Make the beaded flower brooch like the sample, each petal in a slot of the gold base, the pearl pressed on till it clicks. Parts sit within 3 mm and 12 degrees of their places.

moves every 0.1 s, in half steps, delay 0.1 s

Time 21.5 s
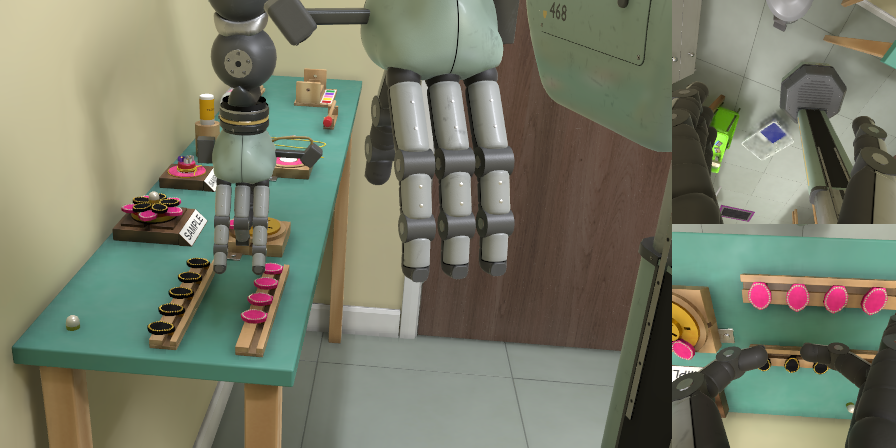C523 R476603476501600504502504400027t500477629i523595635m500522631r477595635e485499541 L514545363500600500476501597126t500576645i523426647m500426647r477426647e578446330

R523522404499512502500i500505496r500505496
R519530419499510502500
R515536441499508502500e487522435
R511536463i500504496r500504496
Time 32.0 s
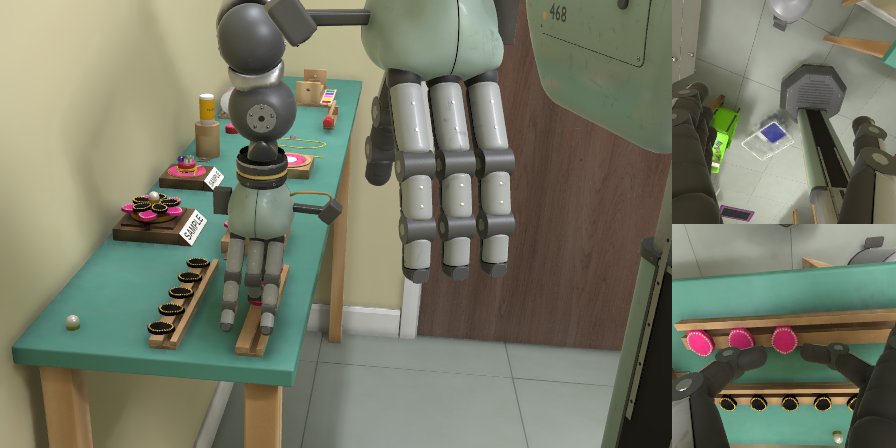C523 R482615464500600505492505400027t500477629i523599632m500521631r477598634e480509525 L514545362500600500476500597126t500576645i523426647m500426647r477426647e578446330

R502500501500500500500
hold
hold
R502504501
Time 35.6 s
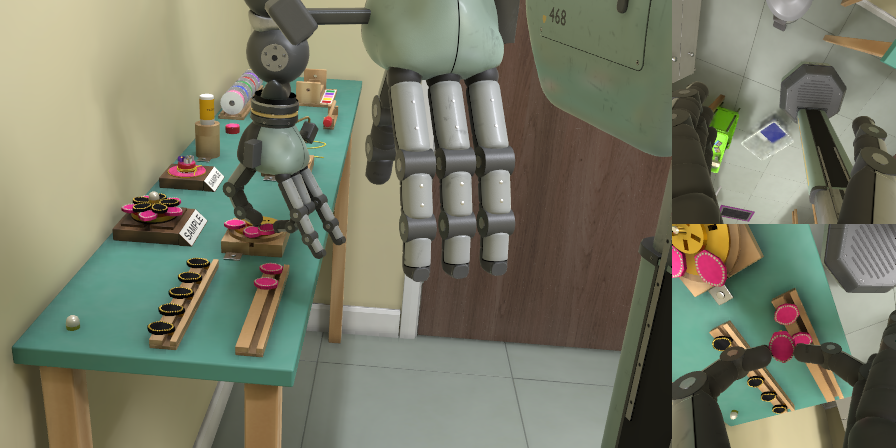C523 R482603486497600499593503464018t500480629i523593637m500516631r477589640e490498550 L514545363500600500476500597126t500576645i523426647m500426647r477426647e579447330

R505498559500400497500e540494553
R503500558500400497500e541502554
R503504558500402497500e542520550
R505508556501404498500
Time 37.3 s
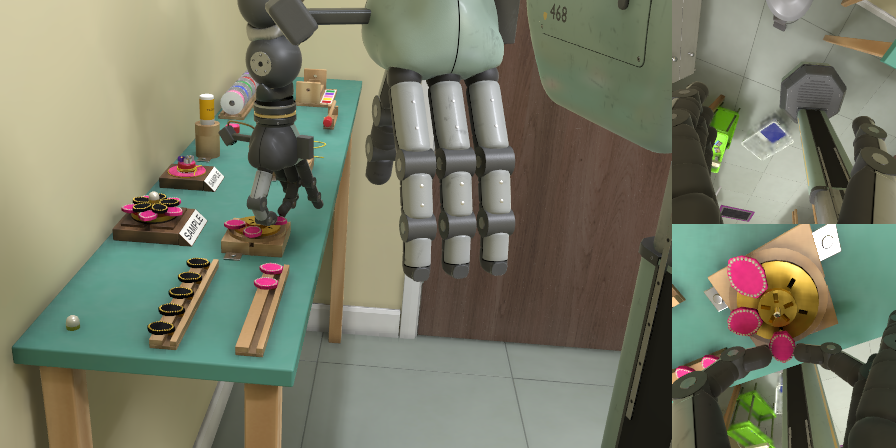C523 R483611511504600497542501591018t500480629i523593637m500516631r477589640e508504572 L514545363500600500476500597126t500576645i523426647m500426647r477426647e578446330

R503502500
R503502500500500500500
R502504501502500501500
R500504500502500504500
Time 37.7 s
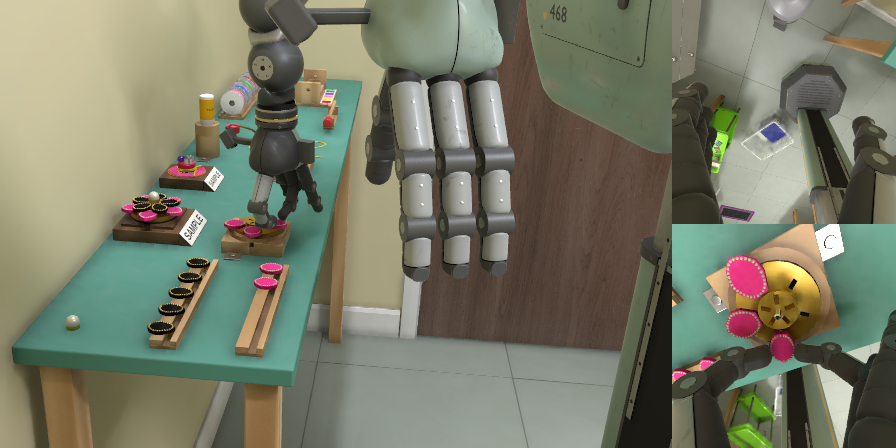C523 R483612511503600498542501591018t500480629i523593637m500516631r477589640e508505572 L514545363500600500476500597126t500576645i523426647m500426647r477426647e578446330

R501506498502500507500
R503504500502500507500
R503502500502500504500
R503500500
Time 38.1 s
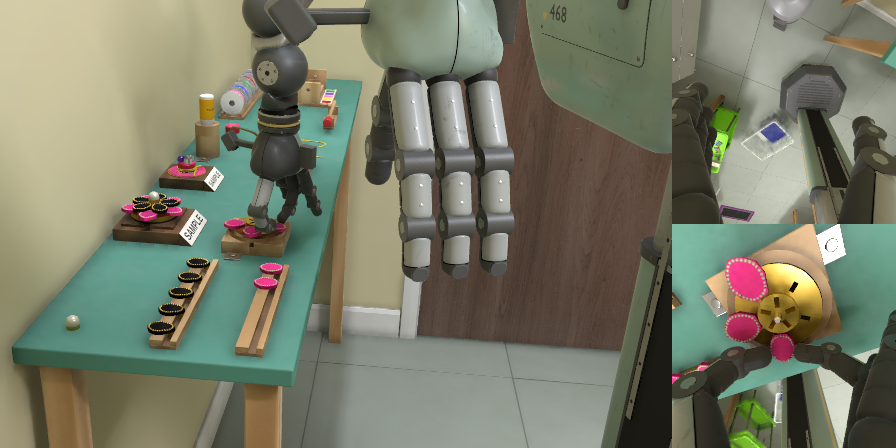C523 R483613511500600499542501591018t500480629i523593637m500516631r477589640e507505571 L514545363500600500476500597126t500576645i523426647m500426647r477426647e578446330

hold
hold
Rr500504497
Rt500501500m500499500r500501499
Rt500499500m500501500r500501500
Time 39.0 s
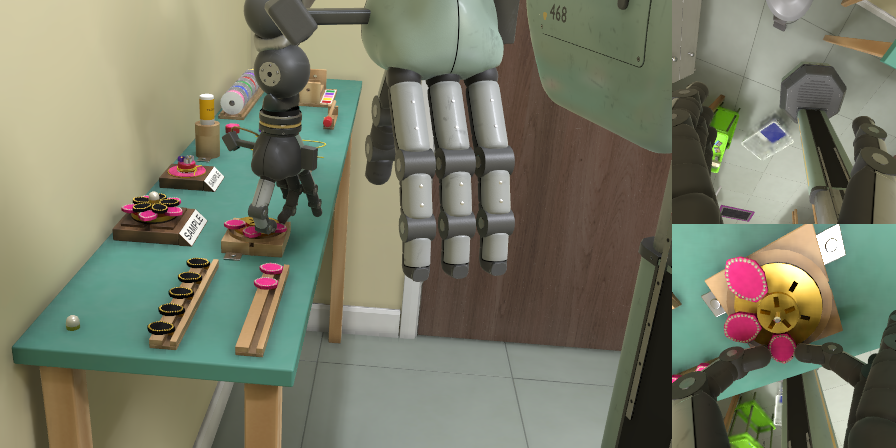C523 R483614511499600500542501591020t500479629i523593637m500517631r477589640e507506571 L514545363500600500476500597126t500576645i523426647m500426647r477426647e578446330

Rt500497500i500505496m500504500r500507495
Rt500498500i500505496r500510493
Ri500507494r500508494
Ri500504496
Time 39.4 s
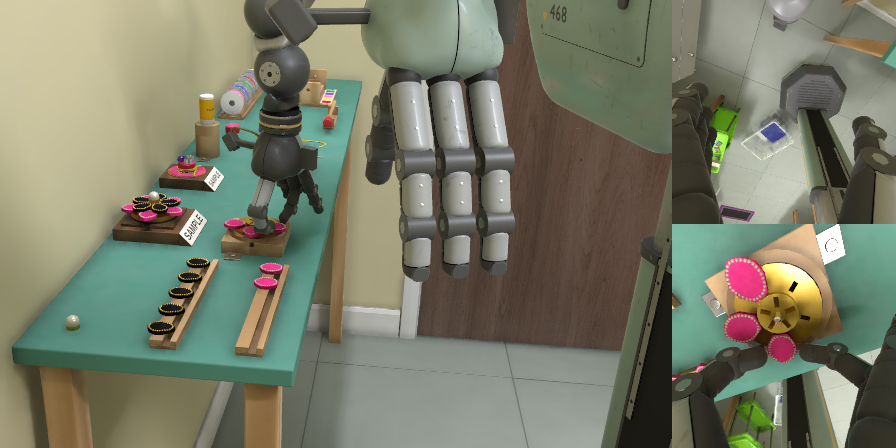C523 R483614511499600500542501591027t500477629i523597634m500521631r477595636e507506571 L514545363500600500476501597126t500576645i523426647m500426647r477426647e578446330

Ri500504496r500504496
R503496500r500504496
R502480497500506500500t500501500i500507494
R500464493500516500500r500506495
R500460480499544502500i500504496
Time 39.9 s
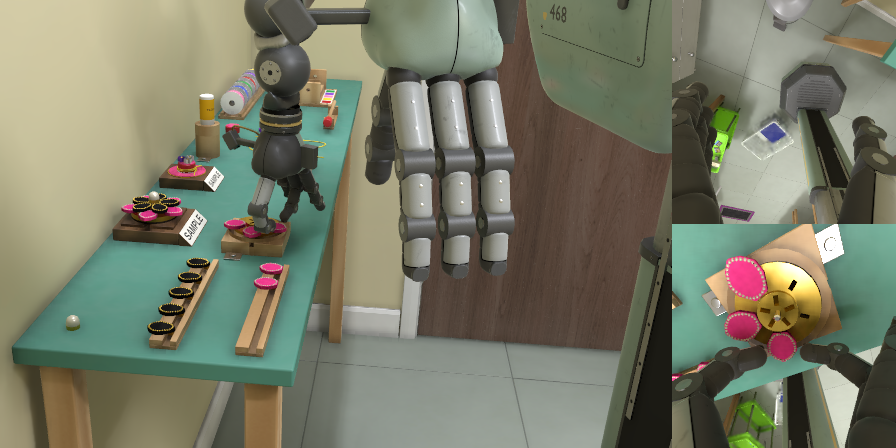C523 R483612511499600500543501590027t500476629i523598633m500521631r477596635e507505571 L514545363500600500476501597126t500576645i523426647m500426647r477426647e578446330

R503464467499574502500r500507494
R503470457499590502500r500503497e467486467
R501480456499596502500i500501499r500501499e464488462
R500486454499600502500e464494462
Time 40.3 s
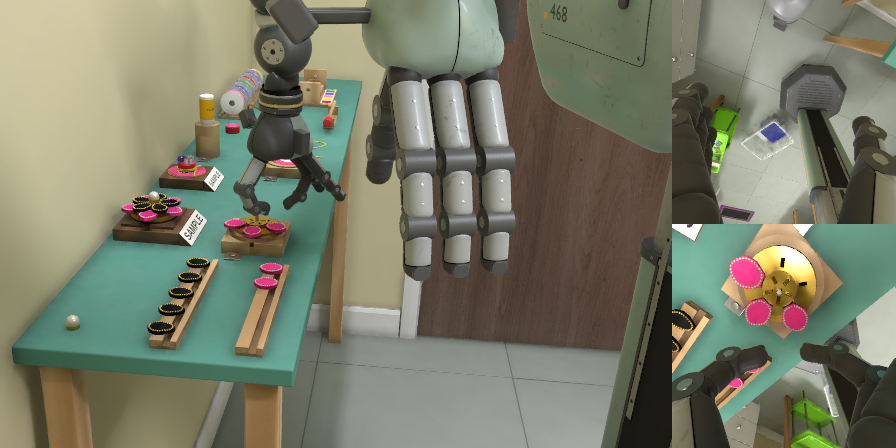C523 R483605505498600500580502561027t500477629i523602630m500521631r477603629e504503568 L514544363500600500476501597126t500576645i523426647m500426647r477426647e578446330

R501490456499600502500e465498463
R501494456499598502500e463496456
R501500456499598502500
R501502456499600502500
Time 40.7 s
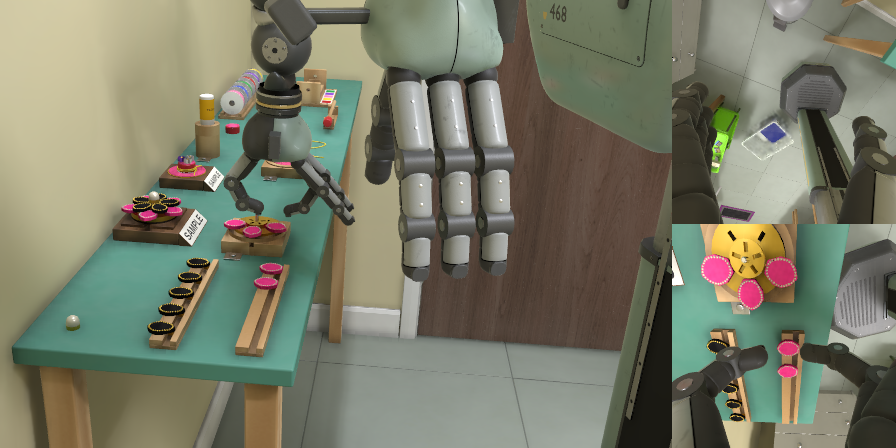C523 R483603495497600501600503491027t500477629i523603629m500521631r477603629e497501560 L514545363500600500476501597126t500576645i523426647m500426647r477426647e578446330

R501504456499598502500
R503508457499598502500e469504448
R501512456499598502500e468492443
R502516458500594503500e470496444
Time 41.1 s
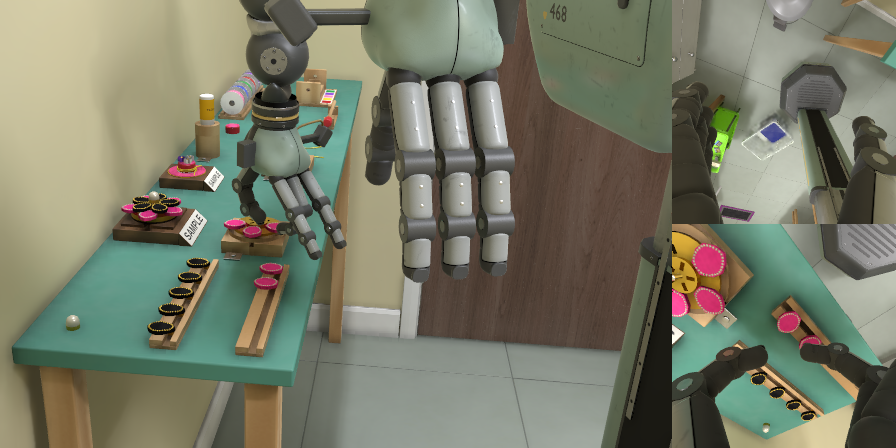C523 R483604486498600503568503427027t500477629i523603629m500521631r477603629e490503550 L514545363500600500476501597126t500576645i523426647m500426647r477426647e578446330

R500520460500590503500e475512451 Le494494501
R500530467499576502500e483526459
R501536476500560500500
R503532487500536500500
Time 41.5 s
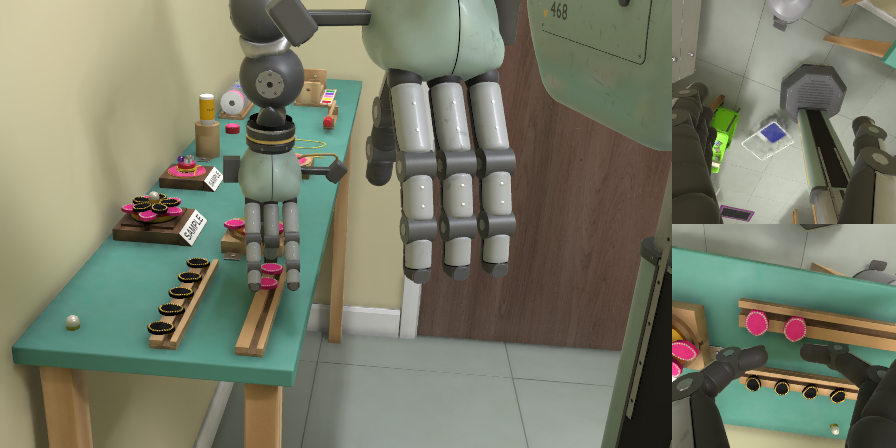C523 R483609477499600505509505401027t500477629i523603629m500521631r477603629e484505539 L514545362500600500476500597126t500576645i523426647m500426647r477426647e578446330

R502526494499516502500
R503514500499504502500
R502504501
hold
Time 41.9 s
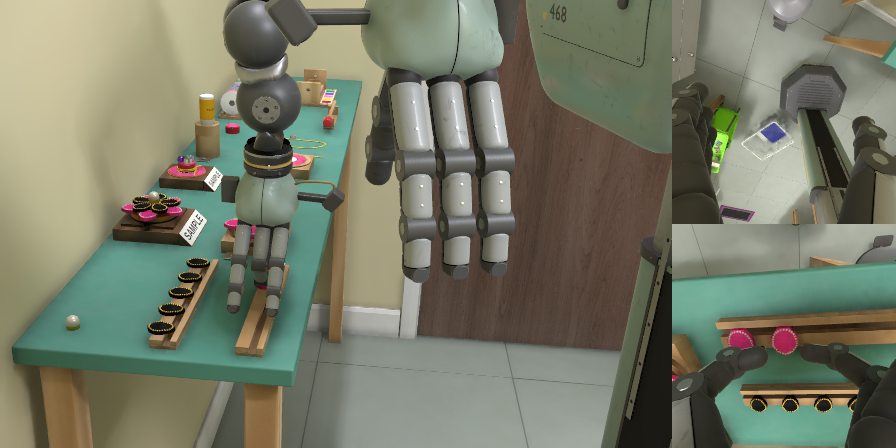C523 R483615475500600505492505400027t500477629i523603629m500521631r477603629e483509536 L514545363500600500476500597126t500576645i523426647m500426647r477426647e579446330

hold
R500504500500498500500
R498510499500496500500
R500512500
R502510501
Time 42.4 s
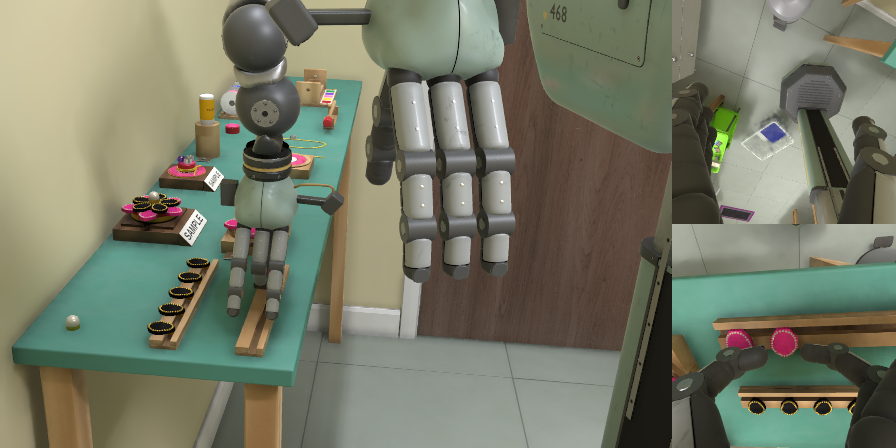C523 R482616475500600505494505400027t500477629i523603629m500521631r477603629e483510536 L514545363500600500476500597126t500576645i523426647m500426647r477426647e579446330

R502506501
R502504501
hold
hold
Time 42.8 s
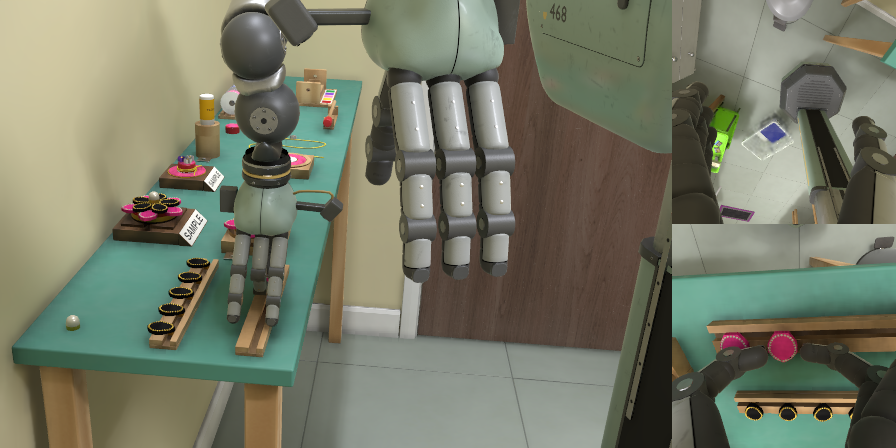C523 R482618475500600505494505400027t500477629i523603629m500521631r477603629e483511535 L514545363500600500476500597126t500576645i523426647m500426647r477426647e579446330

hold
hold
hold
R502498504
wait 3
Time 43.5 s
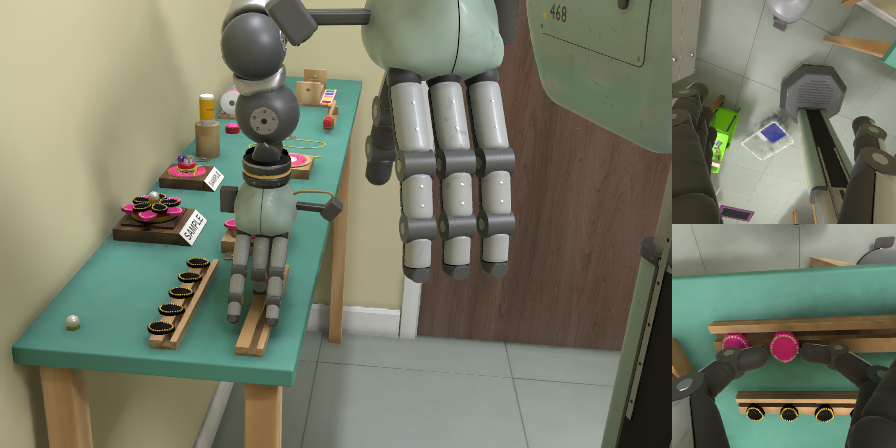C523 R482618475500600505494505400027t500477629i523603629m500521631r477603629e483511536 L514545363500600500476500597126t500576645i523426647m500426647r477426647e579446330

Rt500503500m500496500
Rt500505500m500495500
Rm500495500
Rt500504500m500495500
Rt500500499i500499501m500497498r500499501
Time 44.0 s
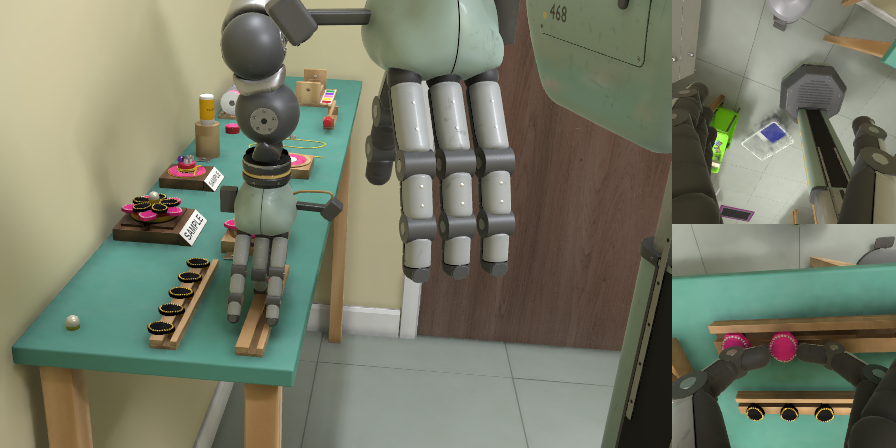C523 R482618475500600505494505400021t500480629i523603629m500518631r477603629e483511536 L514545363500600500476500597126t500576645i523426647m500426647r477426647e579446330

Rt500501498i500495504m500496497r500495504
Ri500494505r500494505
Rt500503498i500494505m500496499r500494505
Ri500494505r500494505
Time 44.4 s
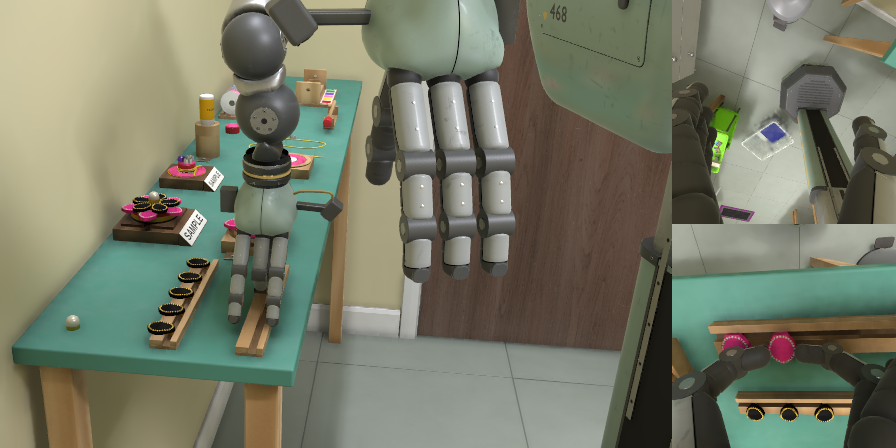C523 R482618475500600504494504400020t500479629i523600631m500516630r477599632e483511536 L514545363500600500476500597126t500576645i523426647m500426647r477426647e579446330

Ri500494505r500494505
R502500501i500494505
R502490501500498500500t500503499i500494505r500499501
R502472504500494500500
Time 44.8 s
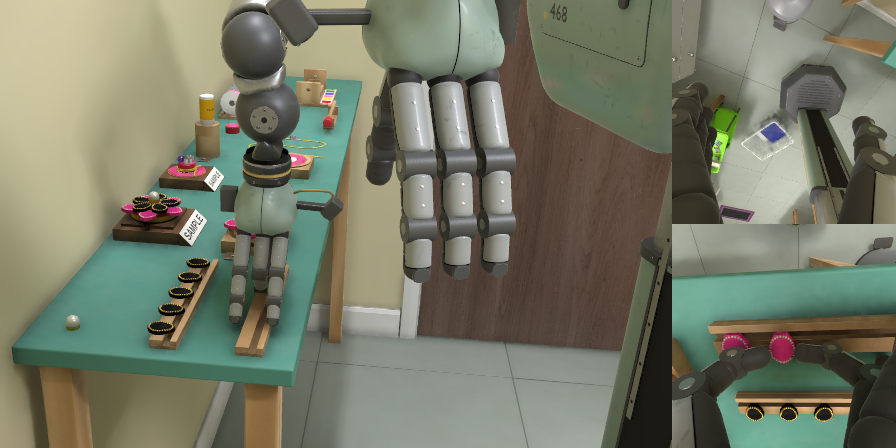C523 R482618475500600504494504400019t500480629i523598633m500516631r477593637e483511536 L514545363500600500476500597126t500576645i523426647m500426647r477426647e579446330

R500458513502472501500i500495504m500496498r500501499
R500452526502438501500e509458525
R503458535500414500500t500503499i500499500
R502466540500404500500i500501499
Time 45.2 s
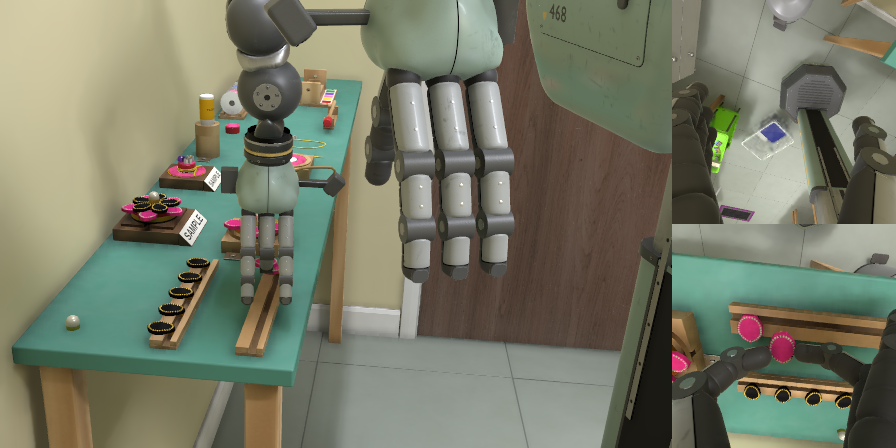C523 R482610478499600504517504402018t500480629i523592638m500516631r477591638e485505540 L514545363500600500476500597126t500576645i523426647m500426647r477426647e578446330

R501476541500400500500
R500484540500400500500e526482542
R498486542500398500500e528482542
R500488540500400500500
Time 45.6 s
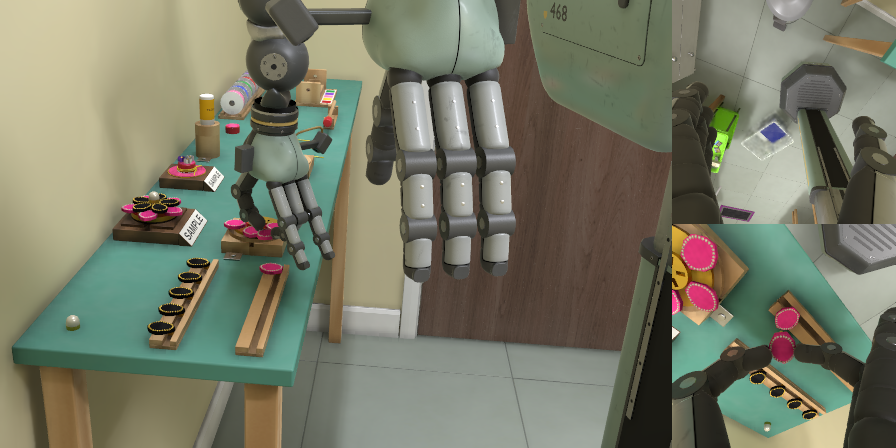C523 R482605486496600501579504439018t500480629i523590639m500516630r477590639e490500550 L514545363500600500476500597126t500576645i523426647m500426647r477426647e578446330

R500490540498400499500
R501492541500400497500
R501494541501398498500e529492535
R500496540500398500500e528492532
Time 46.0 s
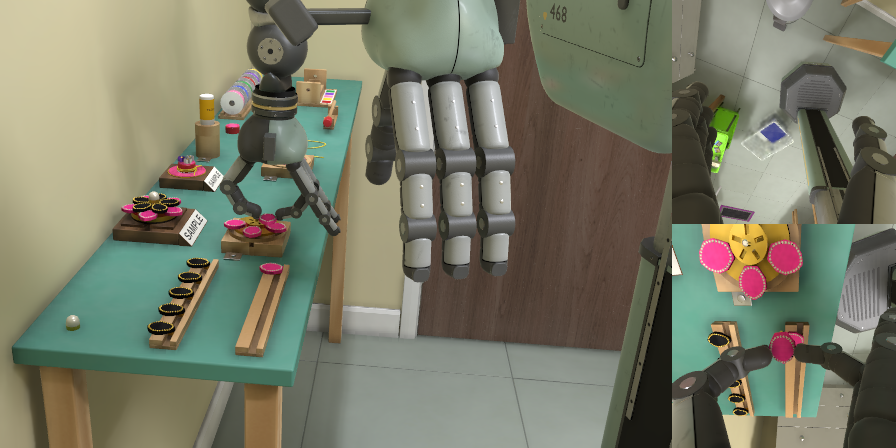C523 R482603495498600497600503509018t500480629i523590639m500516630r477590639e498499561 L514545363500600500476500597126t500576645i523426647m500426647r477426647e579446330

R501496538501400498500e527498531
R501498538501398498500e523498523
R500498540501400498500
R500500540501400498500e520510520
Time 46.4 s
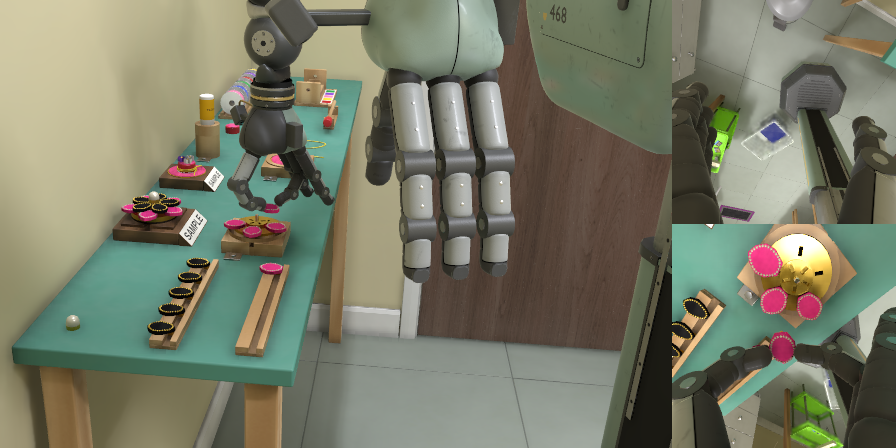C523 R481603503501600496566502575018t500480629i523590639m500516630r477590639e504498568 L514545363500600500476500597126t500576645i523426647m500426647r477426647e579447330

R500502540501400498500e518514519
R501506538501398498500
R501506538501400498500
R500508536502404497500
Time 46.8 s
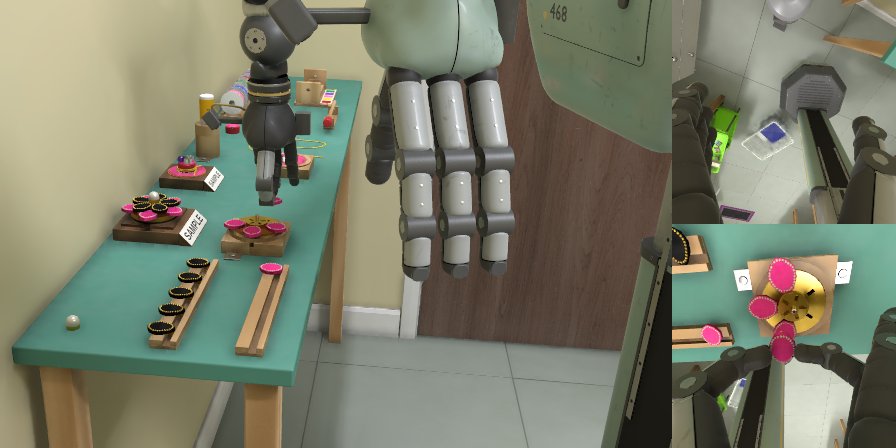C523 R481603512504600498497502600018t500480629i523590639m500516630r477590639e508500572 L514545363500600500476501597126t500576645i523426647m500426647r477426647e578446330

R501512531503414500500
R502516527503428500500e502502501
R501520521501448498500e498504499
R500522510500470500500
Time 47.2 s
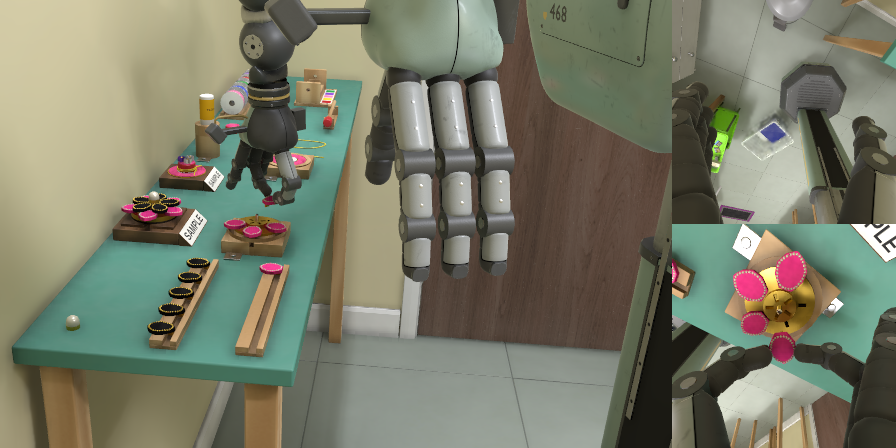C523 R481606519505600502438501579018t500480629i523590639m500516630r477590639e510501574 L514545363500600500476500597126t500576645i523426647m500426647r477426647e578446330

R504520505500488500500
R503508502500496500500
hold
R501498498
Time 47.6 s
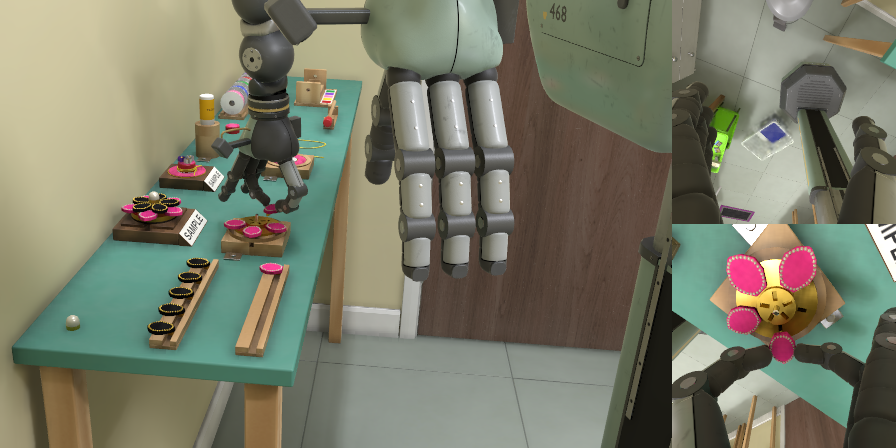C523 R481610521505600503428502569018t500480629i523590639m500516630r477590639e510502574 L514545363500600500476501597126t500576645i523426647m500426647r477426647e578446330

hold
R501500498499500502500
R502504497
R504506498499500502500
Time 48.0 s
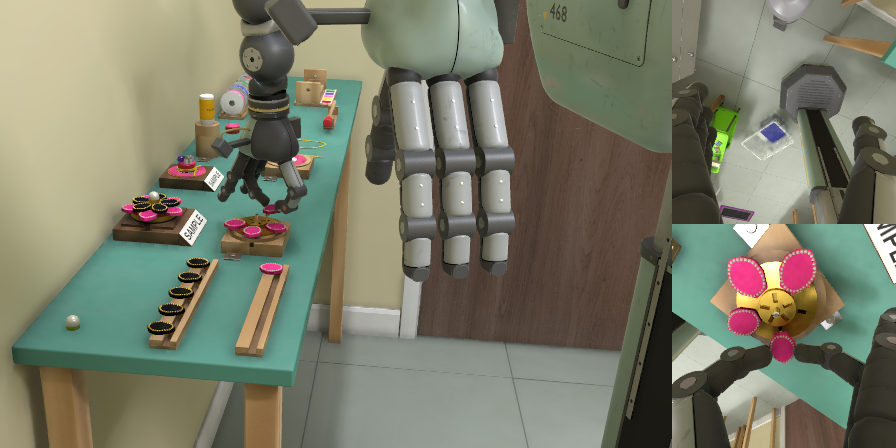C523 R480610521504600502428501569018t500480629i523590639m500516630r477590639e510502574 L514545363500600500476500597126t500576645i523426647m500426647r477426647e578446330

R503506500
R503504500
R503504500
R501504498499500502500e502514501
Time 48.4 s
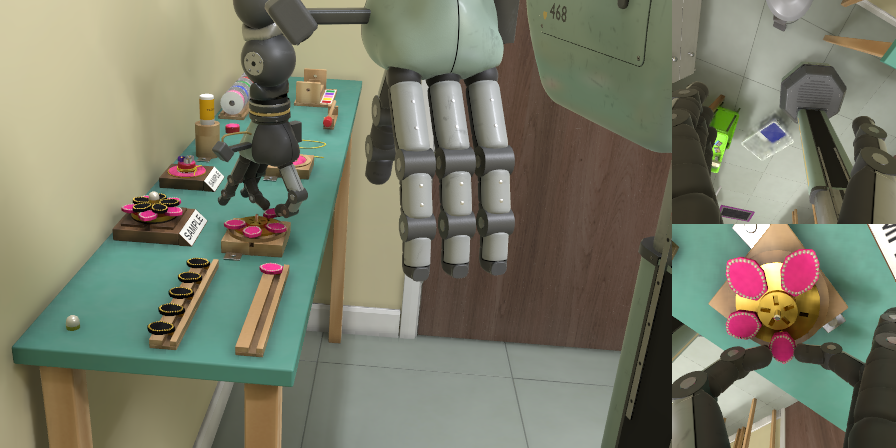C523 R481612521504600502428501569018t500480629i523590639m500516630r477590639e510503574 L514545363500600500476501597126t500576645i523426647m500426647r477426647e578446330

R501504498e505516506
R503504500496500505500
R502504501495500506500
R504504501494500505500
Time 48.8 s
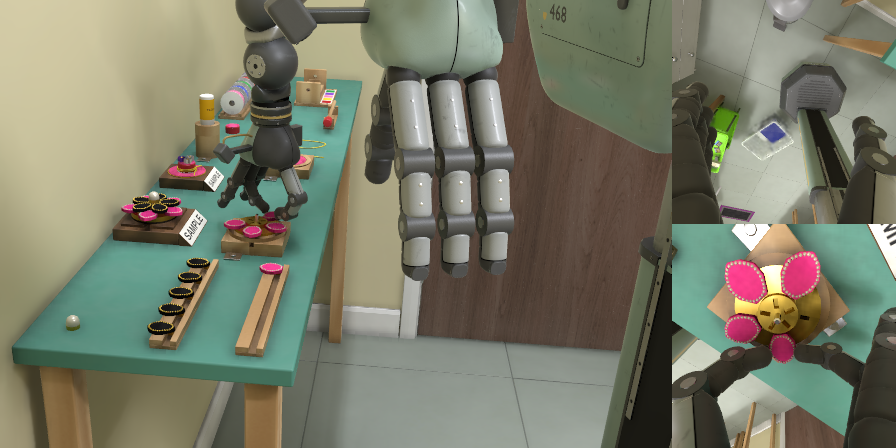C523 R480613521501600500428501569018t500480629i523590639m500516630r477590639e512505575 L514545363500600500476501597126t500576645i523426647m500426647r477426647e579446330

R503500500
hold
hold
hold
hold
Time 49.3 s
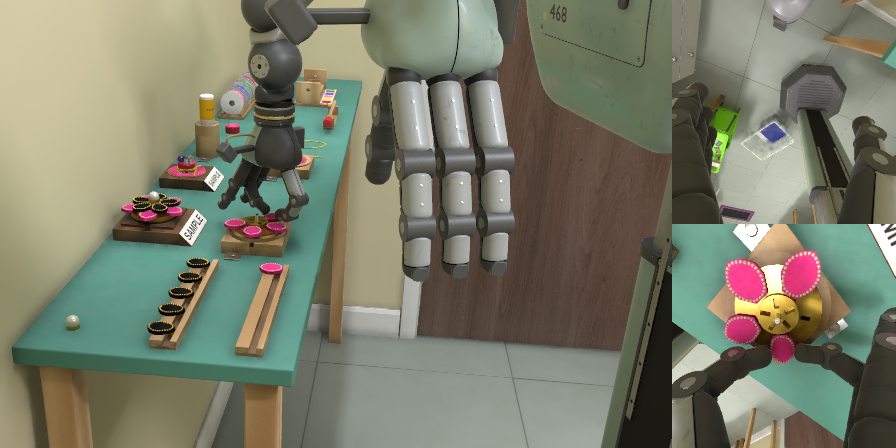C523 R480614521500600498427501569018t500481629i523590639m500516630r477590639e514506577 L514545363500600500476500597126t500576645i523426647m500426647r477426647e578446330

hold
R501500498
hold
hold
R503498500
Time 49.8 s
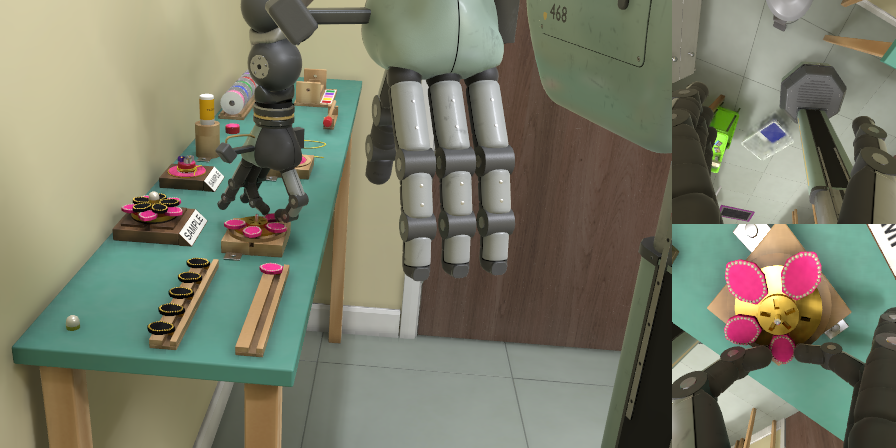C523 R480614520500600498427501569018t500481629i523590639m500516630r477590639e514506577 L514545363500600500476501597126t500576645i523426647m500426647r477426647e578446330

hold
Rt500502499i500503498m500497499r500503498
Rt500501500i500501499m500499500r500501499
Rt500499500i500501500m500501500r500499500
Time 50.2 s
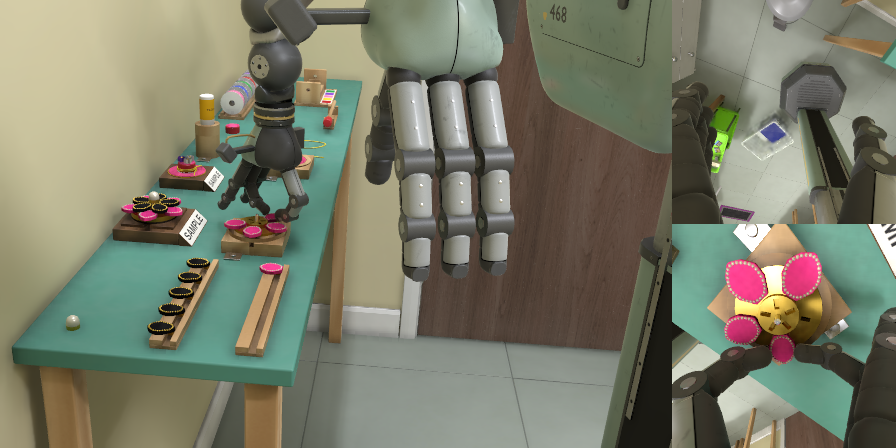C523 R480614520500600498427501569018t500481629i523590639m500516630r477590639e514506577 L514545363500600500476501597126t500576645i523426647m500426647r477426647e578446330

Rr500499501
Rt500498500i500499501m500501500
Rt500497500i500502498m500504500r500504497
Rt500497500i500507495m500505500r500508494
